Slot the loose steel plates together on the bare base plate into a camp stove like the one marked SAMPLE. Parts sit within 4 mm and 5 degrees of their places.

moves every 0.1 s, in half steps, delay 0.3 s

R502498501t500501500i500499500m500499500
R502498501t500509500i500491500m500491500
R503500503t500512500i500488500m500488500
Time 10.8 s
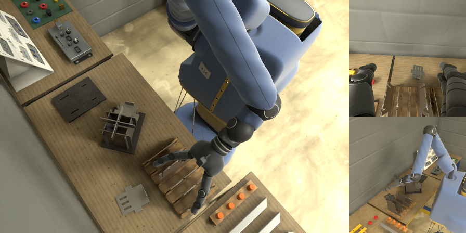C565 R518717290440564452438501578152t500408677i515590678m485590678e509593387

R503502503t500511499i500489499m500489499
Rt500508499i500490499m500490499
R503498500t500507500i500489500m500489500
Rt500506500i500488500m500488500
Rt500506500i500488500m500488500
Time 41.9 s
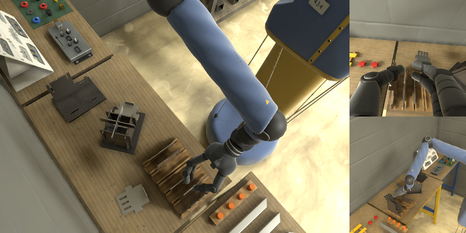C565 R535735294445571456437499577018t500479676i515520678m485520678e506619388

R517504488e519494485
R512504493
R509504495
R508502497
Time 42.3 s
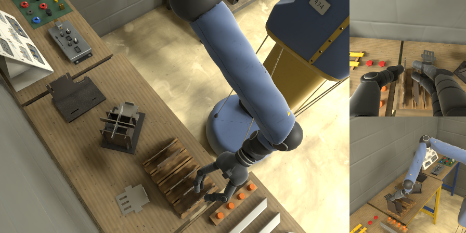C565 R543736288445571455437500577018t500479676i515520678m485520678e519610376

hold
hold
hold
hold
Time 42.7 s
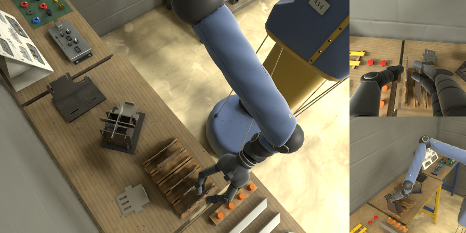C565 R544738287446571455436500577018t500479676i515520678m485520678e521610375

hold
R502500501
hold
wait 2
R505508498
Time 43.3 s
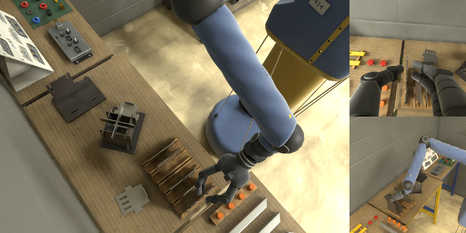C565 R544738287446571455436500577018t500479676i515520678m485520678e521610375

R509522495
R510538494
R507546495499500502500
R505550498
R504546500
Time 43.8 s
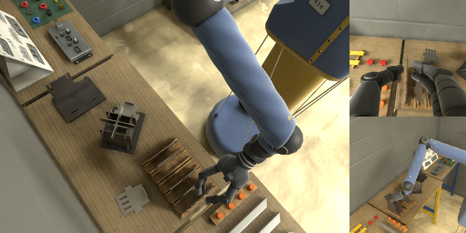C565 R544740286446571455437500577018t500479676i515520678m485520678e521612374

R504536502
R504524502500500500500
R504514500
R504510500
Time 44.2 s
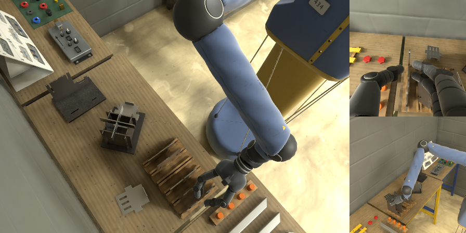C565 R545751285445571455437500577018t500479676i515520678m485520678e522620371

R502506501
R502502501
hold
R504498500
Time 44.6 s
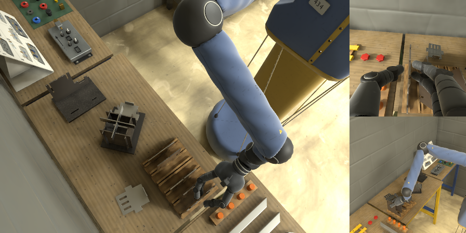C565 R545755286445571455437500577018t500479676i515520678m485520678e523624370

hold
hold
Rt500504500i500495500m500495500
R502498501t500505500
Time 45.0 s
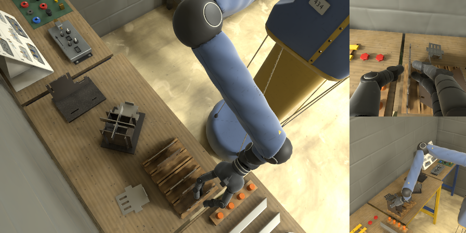C565 R545756286445571455437500577018t500479676i515520678m485520678e523624370

Ri500494500m500495500
Rt500505500i500494500m500494500
Rt500505500i500494500m500494500
Rt500505500i500494500m500494500
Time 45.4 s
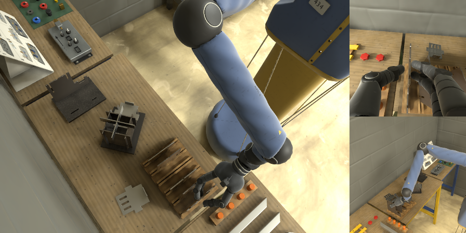C565 R545756286445571455437500577013t500482676i515517678m485517678e523624370

Rt500505500i500494499m500499499
Rt500504498i500496498m500496498
Rt500512494i500490495m500489495
Rt500520489i500484492m500482492
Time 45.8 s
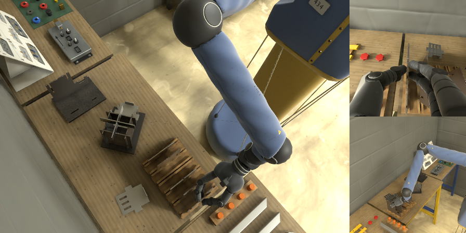C565 R545756286445571455437500577002t500487677i515511679m485512679e523624370

Rt500522488i500482491m500481491
R499496506
R494494513
R497488512i500482492
R500478504m500482492
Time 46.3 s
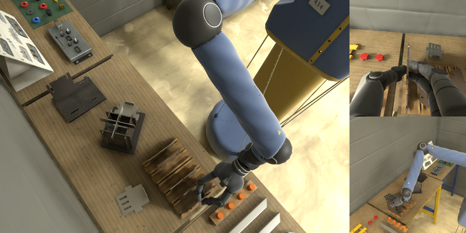C565 R545756286445571455437500577000t500489676i515509678m485510678e523624370

R504464500
R504454500
R506452501e499470506
R504460500e499472506
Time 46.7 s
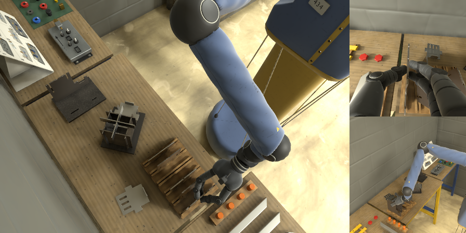C565 R543754287445571455437500577000t500489676i515510678m485510678e521623371

R504478500
R504490502
hold
hold
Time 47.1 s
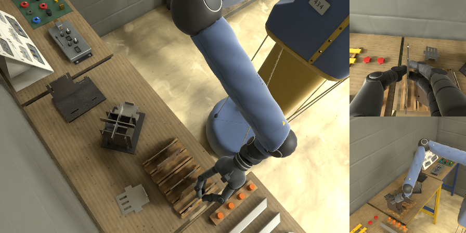C565 R543746287445571455437500577000t500489676i515509678m485510678e521616373

R504480500
R504462500
R504440502
R500424504
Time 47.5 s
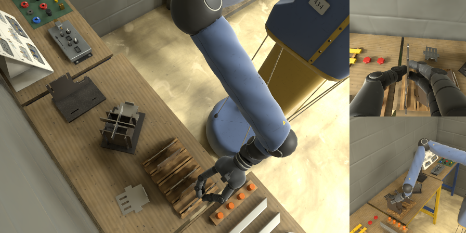C565 R543746287445571455437500577000t500489676i515509678m485510678e521616373

R495404506
R489392513
R479388521e480426550
R467394531e478422560
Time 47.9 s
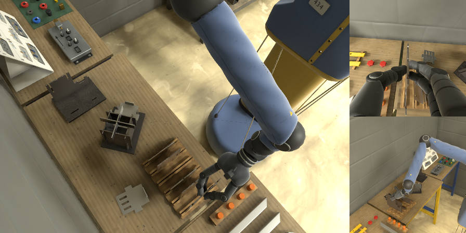C565 R543733288445571455436500577000t500489676i515509678m485510678e520609376

R452414544e483410567
R435436557e471424579
R423462567502502501500e449462588
R421484573e433494592
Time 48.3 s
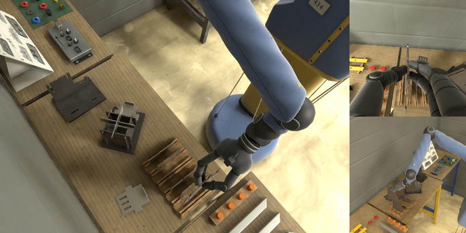C565 R537712293445571455436500577000t500489676i515509678m485510678e516592386

R422496569e431508593
R426496566e428524594
R428496567e429528601
R424494570e436522609
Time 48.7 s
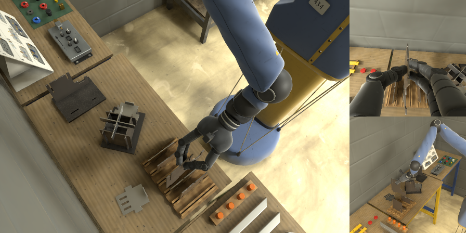C565 R520706307445571456437499578000t500489676i515509678m485510678e507582404

R421492573e441520618
R418492574e447518623
R418494574e453520626
R418496574i500481490e456530628
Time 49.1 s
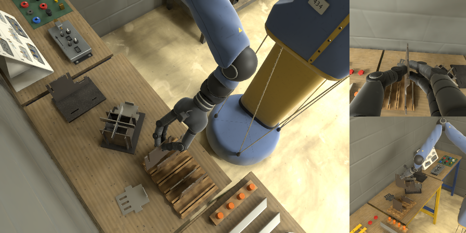C565 R503706321445571456437499578000t500489676i515509678m485510678e494585425

R420494575e462534628
R420494575e471532630
R421492573499500502500
R419494572
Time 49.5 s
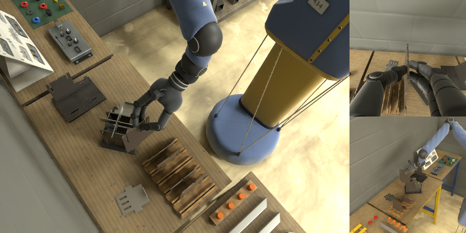C565 R485706337444571456437499578000t500489676i515509678m485510678e484588451

R419496572e488542627
R420498575e496540624
R420500574500500500500
R419502572
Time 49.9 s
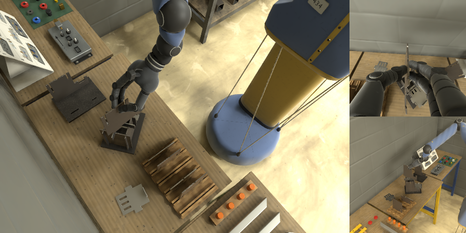C565 R467706353444570456438498578000t500489676i515509678m485510678e479595478

R420510570e503574613
R421516571e504598611
R424524570e509606606
R425530568
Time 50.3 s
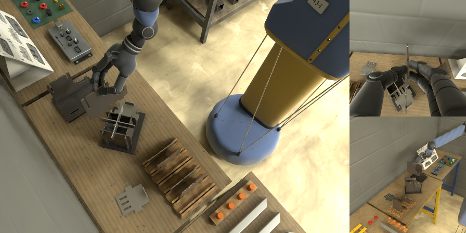C565 R449708368444571457438498578000t500489676i515509678m485510678e479603503

R432542563499500502500
R436550558
R445566549
R456578541
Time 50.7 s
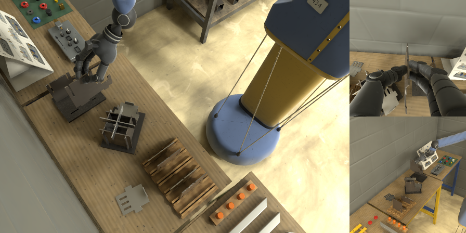C565 R431715383444571457438498578000t500489676i515509678m485510678e480621524

R470578530e500528509
R485568517
R497546505
R505532503
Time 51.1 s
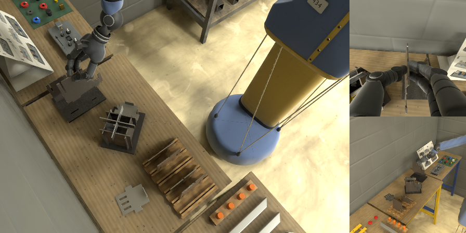C565 R419731393444571458438498578000t500489676i515509678m485510678e483630533

R507516499
R507508499
R505502498
R504502500
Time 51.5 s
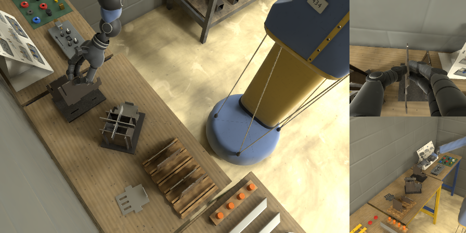C565 R417742395444571458438498578000t500489676i515509678m485510678e482633532

hold
hold
hold
hold
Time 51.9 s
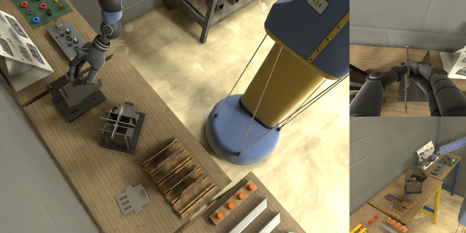C565 R418743395444571457438498578000t500489676i515509678m485510678e482634531

hold
hold
R504492500
hold
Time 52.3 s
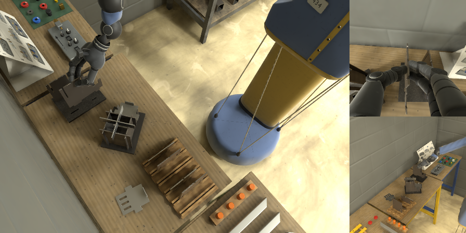C565 R418743395444571457438498578000t500489676i515509678m485510678e482634531

hold
R504494500
R498502495500502500500
R492510489
R485518481502504501500
R481522480502506501500
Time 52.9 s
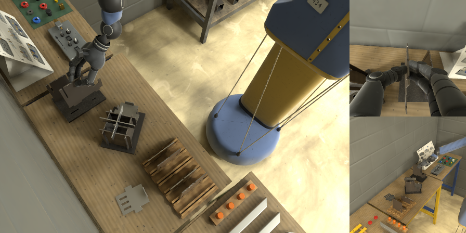C565 R418743395444571457438498578000t500489676i515509678m485510678e482634531

R485522481502506501500
R492520489
R497512496e492504480
R503508499
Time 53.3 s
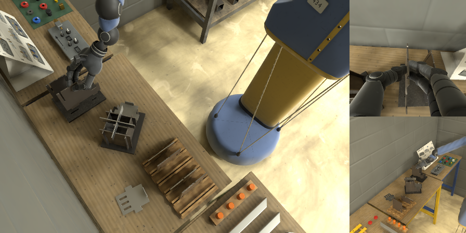C565 R414748392443571460440497580000t500489676i515509678m485510678e479635524

R504504500
R504504500
hold
R504498500
